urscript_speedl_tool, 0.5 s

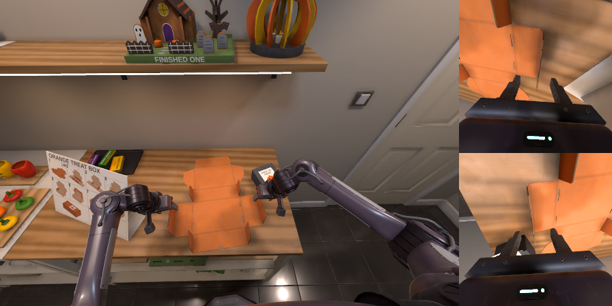R 145 678 381, -20 95 23, -98 -18 -13, 62. L -257 676 329, 13 95 28, -98 17 -13, 62. Base. Head -7 46. Camera 784, 0 72 69, 100 0 0

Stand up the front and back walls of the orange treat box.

speedl(in_tool([0.007, 0.012, -0.022, -0.01, 0.06, -0.19]), a=5) # right
rq_move(60) # right
speedl(in_tool([-0.006, -0.026, -0.016, 0.04, 0.00, 0.15]), a=5) # left
rq_move(87) # left
set_base([0.000, 0.000, 0.000])
set_head([0.00, 0.00])
